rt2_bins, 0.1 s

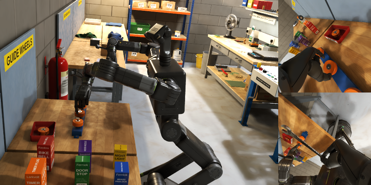R 337 -333 225, -1 100 0, 0 0 -100, 0, tips 16 39 123, 17 50 125, 6 45 63, -10 43 56, -22 42 51. L 490 61 82, -1 0 -100, -27 -96 0, 41, tips 15 -8 124, 15 -85 125, 6 -44 66, -10 -41 59, -22 -40 53. Base. Camera 372 1543 782, -12 -92 -36, -99 10 10

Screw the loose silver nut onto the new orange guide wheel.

0 128 128 128 128 128 128 255 128 128 128 128 128 128 128 128 128 128 128 128 128 128 128 128 140 131 127 127 131 143 128 128 128 128 128 128 128 127 129 128 127 131 128 129 128 128 128 128
